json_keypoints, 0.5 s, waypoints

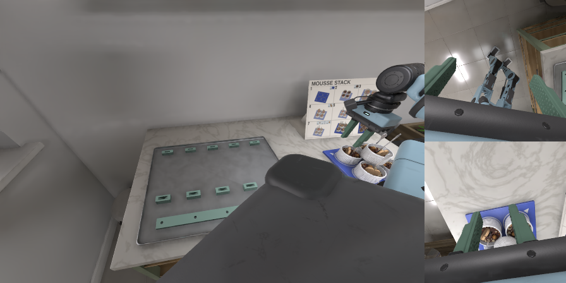R 143 -684 192, 0 0 -100, 88 -48 0, 40. L 303 332 335, -1 0 -100, 49 -87 -1, 110. Base. Head -39 42. Camera 148 -53 539, 57 -47 -67, -64 -77 0
{"right": {"points": [142.9, -683.8, 312.4, 116.7, -669.7, 192.3, 169.2, -698.6, 192.4]}, "left": {"points": [304.1, 331.6, 454.6, 334.9, 275.3, 334.2, 270.9, 388.5, 335.1]}, "base": [0.0, 0.0, 0.000], "head": [-0.689, 0.733]}

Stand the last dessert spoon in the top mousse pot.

{"done": true}
